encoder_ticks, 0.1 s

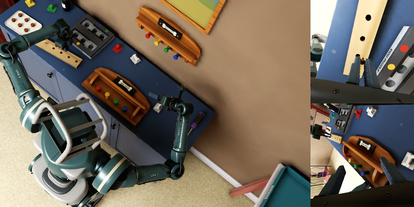R joints 60 39 -35 93 -79 84 11, 511 -121 218, 9 78 -62, 59 -54 -59, 75. L joints 115 72 -122 87 -82 82 114, 452 471 91, 0 0 -100, 98 19 0, 10. Torso joints 334. Base. Camera -149 -333 1671, 39 12 -91, 61 -78 16
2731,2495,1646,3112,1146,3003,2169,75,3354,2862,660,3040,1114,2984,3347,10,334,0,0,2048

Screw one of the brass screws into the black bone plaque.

2730,2495,1646,3112,1146,3003,2169,75,3336,2814,679,3089,1121,2970,3447,0,334,0,0,2048
